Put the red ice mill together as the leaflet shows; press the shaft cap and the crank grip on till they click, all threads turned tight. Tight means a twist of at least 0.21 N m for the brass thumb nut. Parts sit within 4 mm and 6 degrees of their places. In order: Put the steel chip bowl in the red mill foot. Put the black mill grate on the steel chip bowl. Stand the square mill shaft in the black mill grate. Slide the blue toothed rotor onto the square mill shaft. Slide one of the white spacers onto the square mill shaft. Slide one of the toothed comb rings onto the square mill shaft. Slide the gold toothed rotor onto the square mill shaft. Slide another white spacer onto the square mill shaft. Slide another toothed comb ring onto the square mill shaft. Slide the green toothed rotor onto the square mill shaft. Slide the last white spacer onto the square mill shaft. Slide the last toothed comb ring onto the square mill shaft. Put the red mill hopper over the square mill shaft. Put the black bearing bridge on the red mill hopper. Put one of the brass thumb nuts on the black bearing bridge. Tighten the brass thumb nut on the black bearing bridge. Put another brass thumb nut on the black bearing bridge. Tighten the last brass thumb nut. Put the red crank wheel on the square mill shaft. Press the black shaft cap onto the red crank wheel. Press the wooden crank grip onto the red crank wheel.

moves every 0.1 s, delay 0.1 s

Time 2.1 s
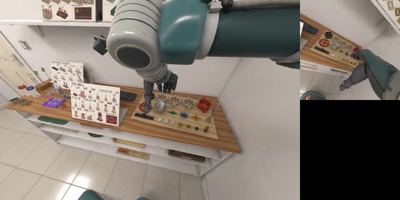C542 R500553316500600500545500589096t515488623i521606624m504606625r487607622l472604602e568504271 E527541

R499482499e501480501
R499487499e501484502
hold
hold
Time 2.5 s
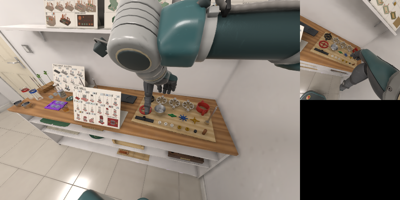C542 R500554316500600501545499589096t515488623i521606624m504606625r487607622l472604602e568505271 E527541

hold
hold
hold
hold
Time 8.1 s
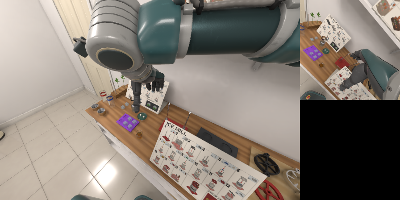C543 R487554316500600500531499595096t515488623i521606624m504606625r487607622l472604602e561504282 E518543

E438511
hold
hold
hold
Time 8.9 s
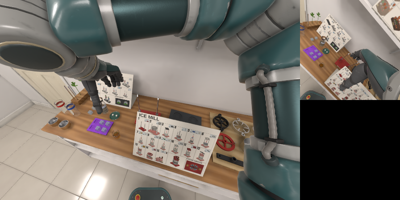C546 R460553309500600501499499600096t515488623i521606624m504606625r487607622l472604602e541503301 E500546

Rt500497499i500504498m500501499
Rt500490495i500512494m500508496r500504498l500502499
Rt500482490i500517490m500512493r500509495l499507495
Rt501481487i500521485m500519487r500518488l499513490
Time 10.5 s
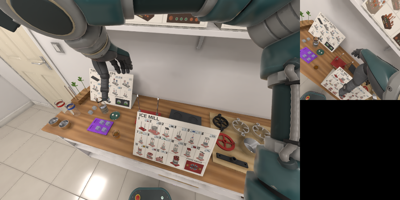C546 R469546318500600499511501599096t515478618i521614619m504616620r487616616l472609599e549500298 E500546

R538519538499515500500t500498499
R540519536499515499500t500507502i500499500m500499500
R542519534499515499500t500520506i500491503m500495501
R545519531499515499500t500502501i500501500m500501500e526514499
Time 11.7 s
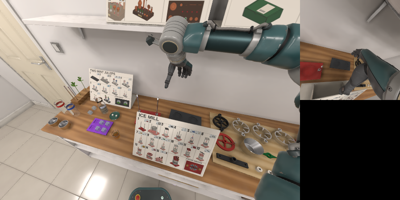C546 R527569352496600494565507575096t515480618i521614620m504615621r487615617l472612597e584519294 E500546

R556516502499511500500
R555517501499511500500e527516480
R555517501500512500500e524514479
R555517498500512500500
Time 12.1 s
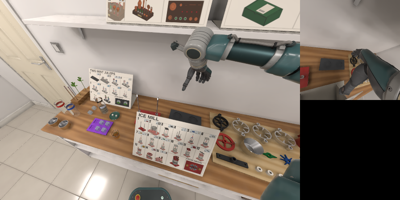C546 R550577353495600493576509564096t515480618i521614620m504615621r487615617l472612597e596526286 E500546

R555518494499512500500
R554519490499513500500
R553520487499514500500
R551521483499514500500e519517474
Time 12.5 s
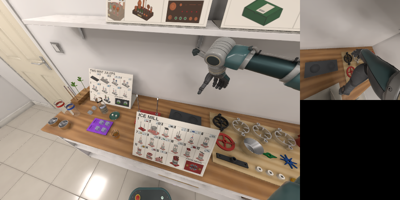C546 R573584352492599493586510550096t515480618i521614620m504615621r487615617l472612597e605533277 E500546

R550522479499514501500
R547523475499515501500
R546524472499515501500
R544524470500515501500
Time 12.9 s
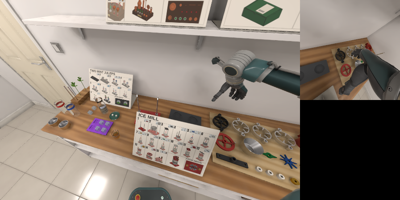C546 R594594344489599493594512531096t515480618i521614620m504615621r487615617l472612597e613540265 E500546

R543524468500515501500
R542525468499516501500
R543527469499516501500
R542529471499517501500
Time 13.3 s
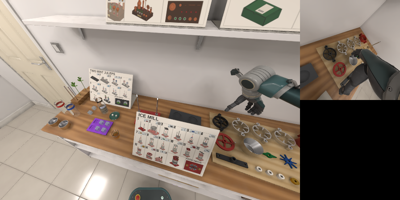C546 R612604332486599495598515510096t515480618i521614620m504615621r487615617l472612597e618548252 E500546

R542531473499518501500
R541533476499519501500
R540534478500520502500
R539535480500520502500
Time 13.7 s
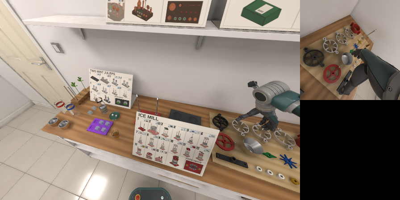C546 R630618322482598498597517485096t515480618i521614620m504615621r487615617l472612597e620553244 E500546

R538536482500519502500
R535537484500519501500
R533537486500518501500
R525538488500514501500
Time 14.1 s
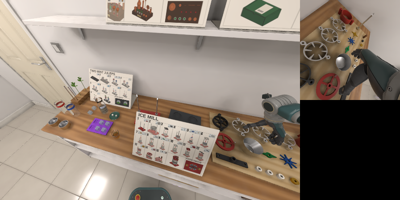C546 R646633315479598503589520458096t515480618i521614620m504615621r487615617l472612597e619554245 E500546

R516537492501509501500
R507532496501505500500
R502525498
R499514499
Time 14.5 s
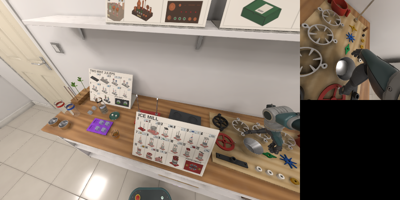C546 R654648312478597506581522446096t515480618i521614620m504615621r487615617l472612597e618556252 E500546

hold
hold
hold
R498499499
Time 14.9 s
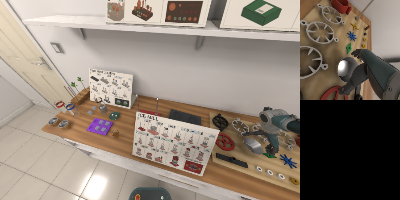C546 R654652312478597506581522445096t515480618i521614620m504615621r487615617l472612597e617557254 E500546

hold
hold
hold
hold
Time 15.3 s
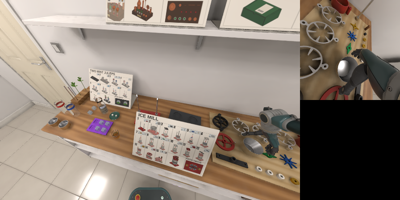C546 R654652312478597506581521445096t515480618i521614620m504615621r487615617l472612597e617557254 E500546

hold
R498498498
hold
R498498498
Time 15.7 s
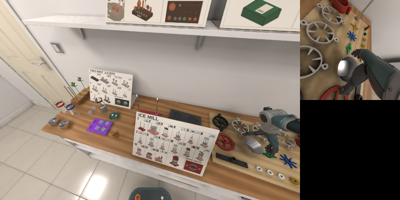C546 R654652312478597506581521445096t515480618i521614620m504615621r487615617l472612597e618557254 E500546

hold
hold
R500504495499500500500
R500509491498500500500
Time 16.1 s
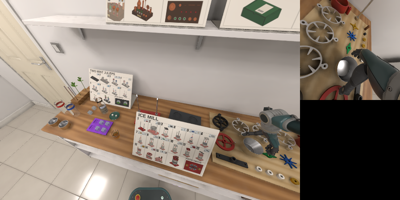C546 R654652311478597506581521445096t515480618i521614620m504615621r487615617l472612597e618557254 E500546

R500515491
R499517495499500500500
R498516497
R498512498
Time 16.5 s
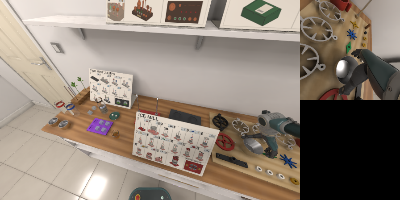C546 R654657309478598504581521445096t515480618i521614620m504615621r487615617l472612597e617559256 E500546

hold
R499501498
hold
R499499499t500505503i500495503m500495503r500496503l500496503
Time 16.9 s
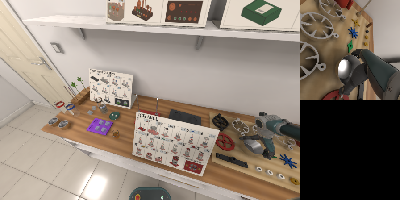C546 R654661309478598504581520445096t515480618i521614620m504615621r487615617l472612597e616560257 E500546

hold
Rt500505503i500494503m500495503r500495503l500496503
Rt500504503i500494503m500495503r500494503l500496503
Rt500504502m500495502r500494502l500494504
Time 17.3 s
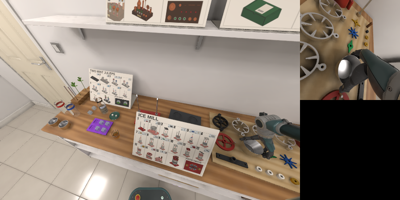C546 R654661309478598504581520445096t515484621i521609623m504610624r488611620l472608599e616560257 E500546

Rt500506502i500496502m500494501r500495501
Rt500502501i500501500m500495500r500495500l500496502
Rm500495500r500495500l500497502
Rm500495500r500495500l500499500
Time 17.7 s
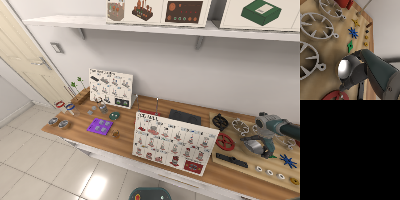C546 R654661309478598504581520445096t515486623i521607624m504603625r488603622l472602604e616560257 E500546

Ri500499500m500495500r500495500l500501500
Rm500495500r500495500
Rm500495500r500495500l500502499
Rm500495500r500495500l501500500
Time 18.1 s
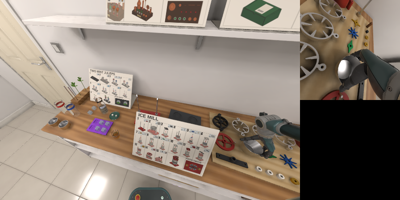C546 R654661309478598504581520445096t515485622i521605624m504597625r488597622l472602604e616560257 E500546

Rt501505502i500499501m500501500r500499500l500498501
Rt501513504i500495502m500499500r500501500l500494503
Rt500522505i500491502m500496500l500494503
Rt500526505i500489503m500492500
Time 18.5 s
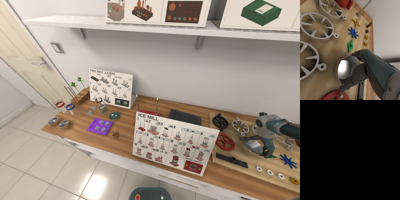C546 R654661309478598504581520445096t515486622i521603625m504597625r488594622l472600605e617560257 E500546

Rt500524505
Rm500491500
Ri499489503
R499501498
